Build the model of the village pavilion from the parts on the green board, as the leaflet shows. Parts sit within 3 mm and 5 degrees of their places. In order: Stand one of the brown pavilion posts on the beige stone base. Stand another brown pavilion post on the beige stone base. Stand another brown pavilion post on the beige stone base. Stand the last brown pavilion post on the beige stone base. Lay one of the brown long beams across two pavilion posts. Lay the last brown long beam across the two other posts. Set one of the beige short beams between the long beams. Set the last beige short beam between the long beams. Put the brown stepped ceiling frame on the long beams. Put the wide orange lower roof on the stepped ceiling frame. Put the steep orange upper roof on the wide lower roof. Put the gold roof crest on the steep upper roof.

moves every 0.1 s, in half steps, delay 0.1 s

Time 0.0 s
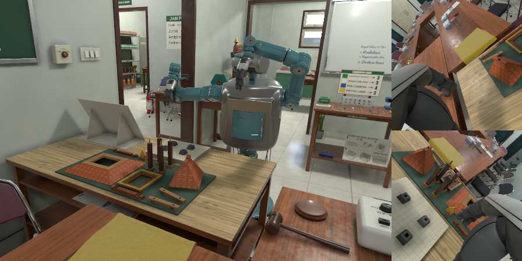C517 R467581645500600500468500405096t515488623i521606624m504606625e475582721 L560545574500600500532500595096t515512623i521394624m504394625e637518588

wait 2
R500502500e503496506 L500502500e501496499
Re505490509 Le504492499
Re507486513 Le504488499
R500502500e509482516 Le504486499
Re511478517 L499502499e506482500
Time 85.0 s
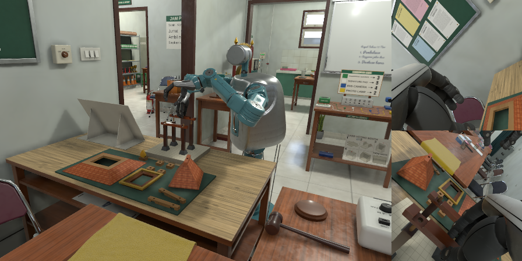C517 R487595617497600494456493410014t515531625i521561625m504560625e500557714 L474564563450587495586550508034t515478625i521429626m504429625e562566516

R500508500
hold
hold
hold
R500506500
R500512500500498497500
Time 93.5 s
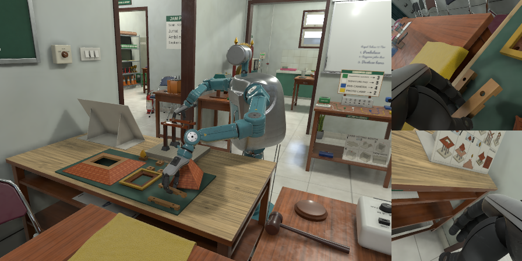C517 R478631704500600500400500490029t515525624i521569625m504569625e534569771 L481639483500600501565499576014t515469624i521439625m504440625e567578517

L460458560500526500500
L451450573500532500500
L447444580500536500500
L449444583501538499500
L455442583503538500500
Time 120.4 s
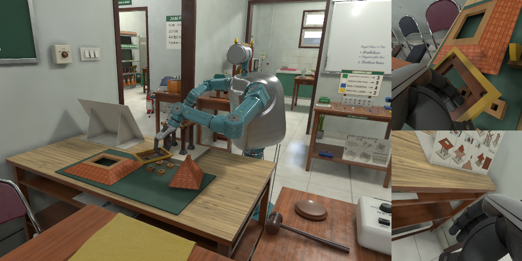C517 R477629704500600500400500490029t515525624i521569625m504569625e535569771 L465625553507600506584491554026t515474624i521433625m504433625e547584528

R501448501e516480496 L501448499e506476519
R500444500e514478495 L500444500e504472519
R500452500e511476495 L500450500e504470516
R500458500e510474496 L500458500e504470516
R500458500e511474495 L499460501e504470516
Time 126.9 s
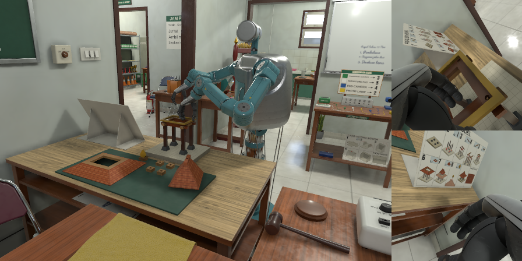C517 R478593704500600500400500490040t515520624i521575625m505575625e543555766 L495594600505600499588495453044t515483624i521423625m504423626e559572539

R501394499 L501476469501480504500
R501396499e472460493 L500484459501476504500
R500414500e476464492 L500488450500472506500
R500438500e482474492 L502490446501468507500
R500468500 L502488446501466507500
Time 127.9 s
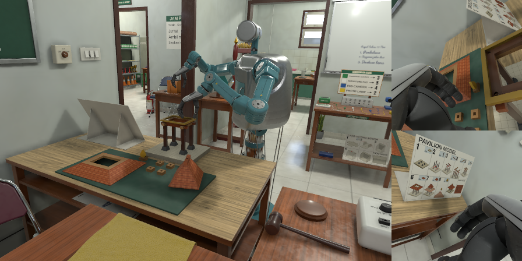C517 R478565704500600500400500490041t515519624i521575625m504575626e536544765 L496585575493600500600507503045t515483624i521423625m504423626e571567529

L501496483500490503500
hold
hold
L499500501
hold
B500499503
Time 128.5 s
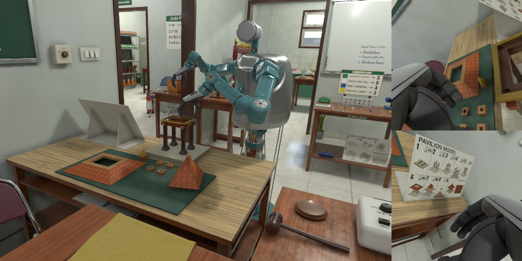C517 R478565704500600500400500490041t515519624i521575625m504575626e536544765 L496584572492600499599508509045t515483624i521423625m504423626e573566527

B500496509
B501493515
B501491520
B501488526
B501486532
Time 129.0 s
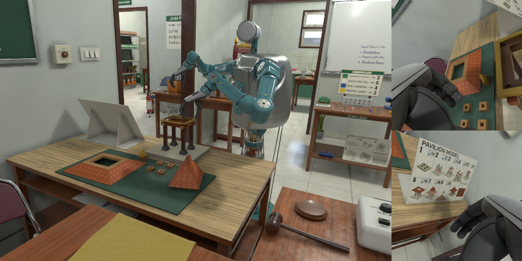C517 R475565701500600500401500486041t515519624i521575625m504575626e531544764 L498584570492600499599508513045t515483624i521423625m504423626e577566529

B502484538
B502481543
B502479548
B503477553
B504475557
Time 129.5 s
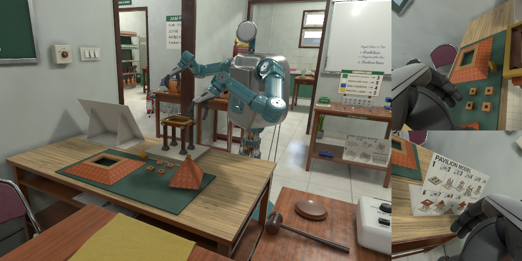C517 R466565690500600500404500471041t515519624i521575625m504575626e512544761 L510584564492600498596508528045t515483624i521423625m504423626e594566536

B504473561
B504471566
B504469569
B504468572
B504468575
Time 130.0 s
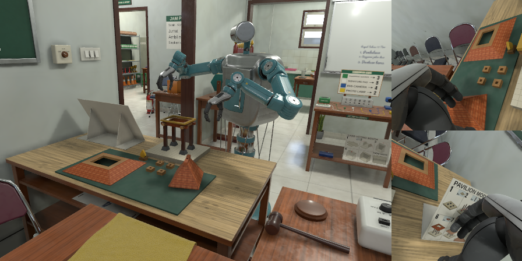C517 R456565670500600500414500449041t515519624i521575625m504575626e483544751 L529584559493600496586509551045t515483624i521423625m504423626e618566552

R500500500 B505467578
B505465579
B505464581
B505464582
B506464583
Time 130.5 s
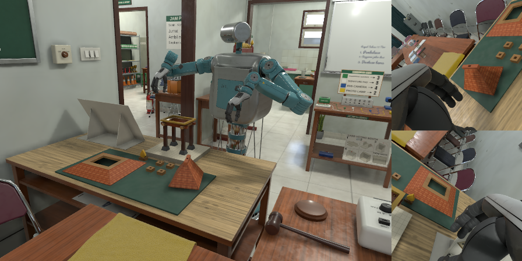C517 R451565644500600500433500425041t515519624i521575625m504575626e452544728 L553584559494600494567509574045t515483624i521423625m504423626e641566579

B506464583
B506464583
B505464582
B505464581
B505465580
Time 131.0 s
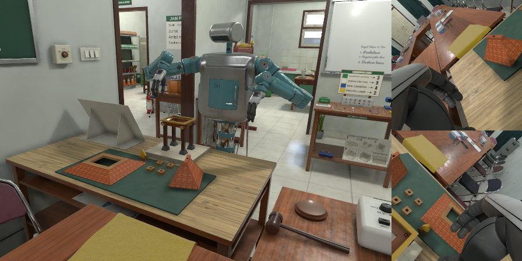C517 R454565615500600500461500408041t515519624i521575625m504575626e429544695 L578584567496600492540509591045t515483624i521423625m504423626e655566613

B505466578
B505467576
B504468573
B504470570
B504471566
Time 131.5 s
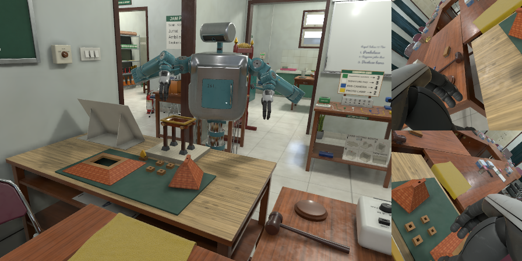C517 R466565590500600500490500401041t515519624i521575625m504575626e417544659 L598584581499600492511509599045t515483624i521423625m504423626e657566648

B504473562
B503475558
B503476554
B503478549
B502481544
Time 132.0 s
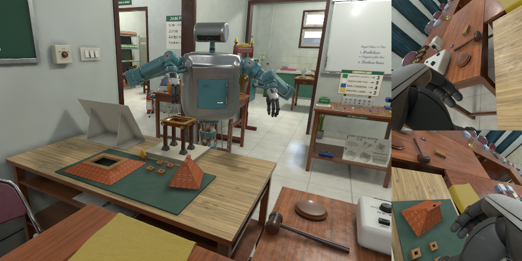C517 R480565574500600500513500401041t515519624i521575625m504575626e416544630 L610584596501600492487509599045t515483624i521423625m504423626e652566675

B501483539
B501485534
B501488528
B501491522
B501493516
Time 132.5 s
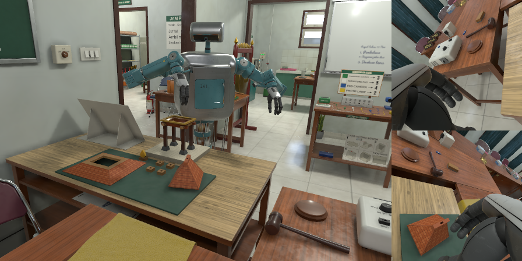C517 R490565565500600500528500404041t515519624i521575625m504575626e419544612 L616584607502600492473509596045t515483624i521423625m504423626e646566691

B501495510
hold
hold
hold
hold
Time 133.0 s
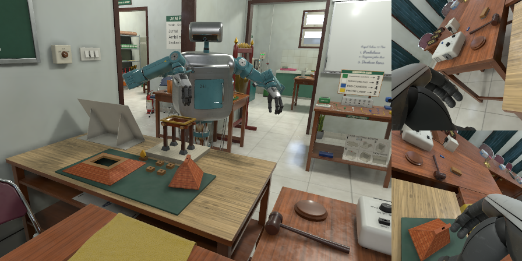C517 R492565563500600500531500405041t515519624i521575625m504575626e420544608 L617584609503600492470508595045t515483624i521423625m504423626e644566694

hold
R481512485504506499500
R463524469509512497500
R442540456513516496500
R425550447514520495500
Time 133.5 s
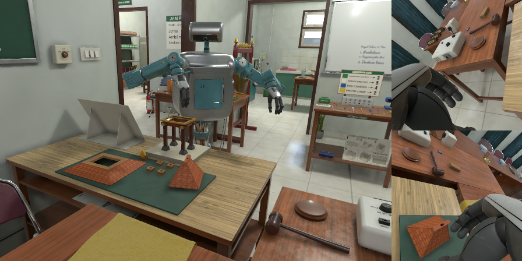C517 R488567561501600503527503404041t515519624i521575625m504575626e418544609 L617584609502600492470508595045t515483624i521423625m504423626e644566694

R418556445516524496500
R415556451516524496500
R412558459516522496500
R410560466514522498500
R407562477513522499500
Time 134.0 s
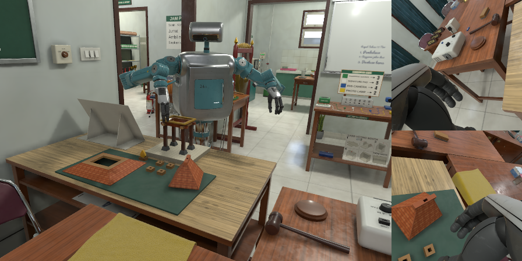C517 R467582547507598518507517402041t515519624i521575625m504575626e412546615 L617584609502600492470508595045t515483624i521423625m504423626e644566694

R407562486513520499500
R407562494513520499500
R407562500513520499500
R406560508511520500500
R408558516513518502500
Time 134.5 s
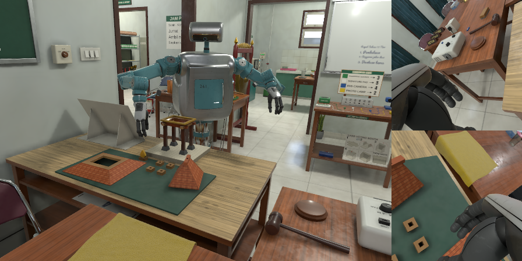C517 R442598544512595528489530405041t515519624i521575625m504575626e408547620 L617584609502600492470508595045t515483624i521423625m504423626e644566694

R407558521513518502500
R407558527513518502500
R408556534513518502500e485490519
R410556538511518503500e487494515
R411556540511518503500
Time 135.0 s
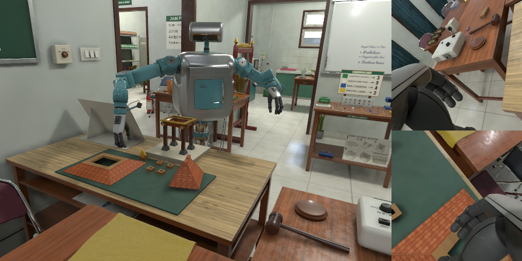C517 R418614550517591537473541413041t515519624i521575625m504575626e404546625 L617584609502600492470508595045t515483624i521423625m504423626e644566694

R420556540510516502500
R442552532507512502500
R467546523504506502500
R487530512503502500500
hold
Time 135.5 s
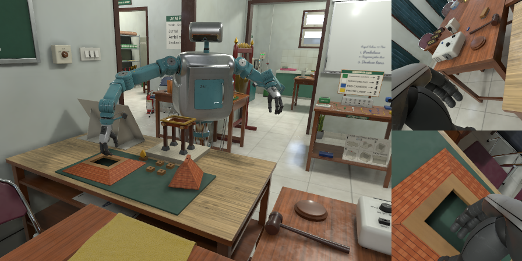C517 R400628559521588542462547420041t515519624i521575625m504575626e403549627 L617584609503600492470508595045t515483624i521423625m504423626e644566694

hold
hold
hold
R500512500
R501526501
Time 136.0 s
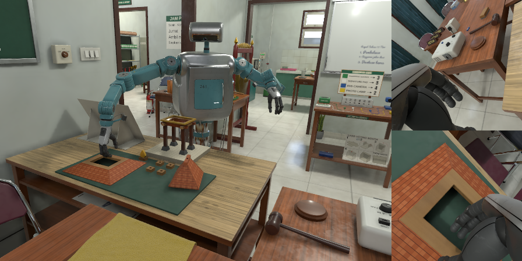C517 R399629560521588542462547420041t515519624i521575625m504575626e404550627 L617584609503600492470508595045t515483624i521423625m504423626e644566694

R501538504500500503500
R501540507t500501500i500499500m500499500
R504534510
R504524510
R503514506
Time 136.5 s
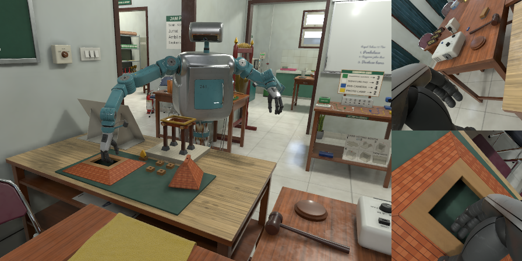C517 R400639562520588542461547421040t515519624i521574625m504574625e406554626 L617584609503600492470508595045t515483624i521423625m504423626e644566694

hold
hold
Rt500503500i500497500m500497500
Rt500505500i500495500m500495500
Rt500505500m500495500
Rt500505500i500495500m500495500
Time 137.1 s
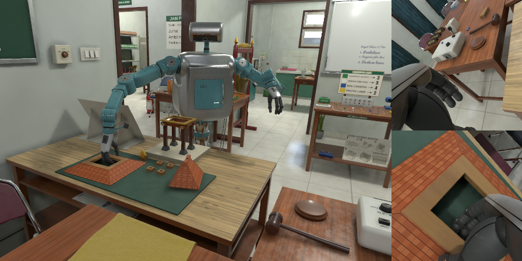C517 R400640562520588542461547420033t515523624i521571625m504571625e406555626 L617584609503600492470508595045t515483624i521423625m504423626e644566694

Rt500499500i500495500m500495500
Rt500499500i500495500m500495500
R500500500i500495500m500495500
Rt500503500i500499500m500499500
Rt500507499i500497499m500499499
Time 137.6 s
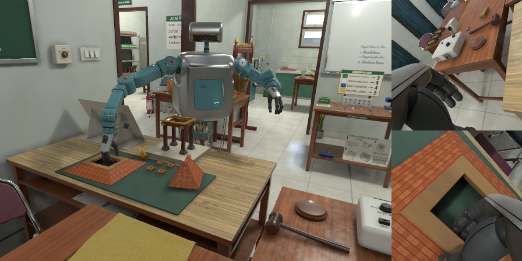C517 R400640562520588542461547420028t515522625i521565626m504565626e406555626 L617584609503600492470508595045t515483624i521423625m504423626e644566694

Rt501510498i500496499m500499499
Rm500498498
Rt501509498i500494498m500496498
Rm500496499
R500496500
R501490499
R499482499
R499476499
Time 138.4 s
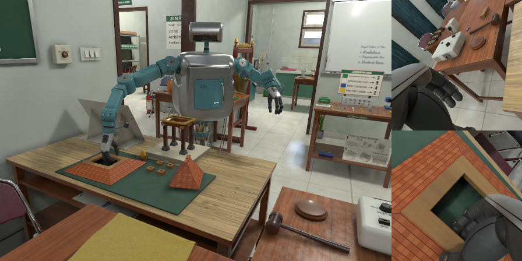C517 R400639562520588543462547421025t515526624i522565625m504565626e405554627 L617584609503600492470508595045t515483624i521423625m504423626e644566694

R499474499
R501474499
R500482500
hold
hold
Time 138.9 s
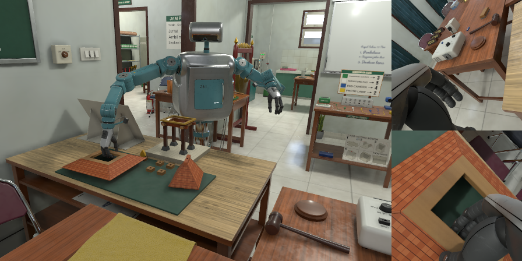C517 R400633562520588543461547421025t515526624i522566625m504565626e403551628 L617584609503600492470508595045t515483624i521423625m504423626e644566694

hold
R519484488499494501500
R538466476499488501500
R558448462499482501500
R571438455499476501500
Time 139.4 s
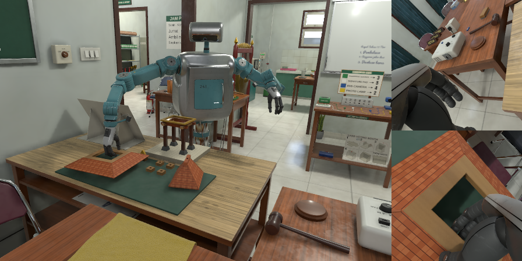C517 R405629559517588544466547418025t515526624i522566625m504565626e404550627 L617584609503600492470508595045t515483624i521423625m504423626e644566694

R581430457499474501500
R585428462499474501500
R587428470499474501500
R588430477499472499500
R588430486499472499500e519488474
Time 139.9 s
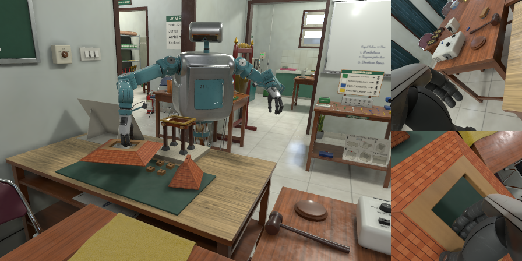C517 R427611550505589546486546412025t515526624i522566625m504565626e409549620 L617584609503600492470508595045t515483624i521423625m504423626e644566694

R591430494499474501500e521486472
R593430503499474501500e521488475
R593432511500474500500
R591432518500476500500
R590434525500476500500
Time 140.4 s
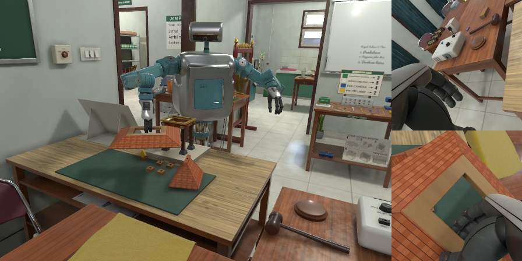C517 R451592550493589545508546411025t515526624i522566625m504565626e415546613 L617584609503600492470508595045t515483624i521423625m504423626e644566694

R591436530500476500500
R587440534500478500500
R571450529497482500500t500507499m500495498
R553462521499486499500
R529478511500492500500
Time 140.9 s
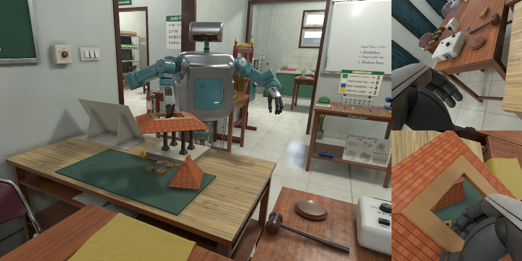C517 R472577558484589542525545414025t515526624i522566625m504565626e422545606 L617584609503600492470508595045t515483624i521423625m504423626e644566694

hold
hold
hold
hold
R500498500499500499500 B500505494
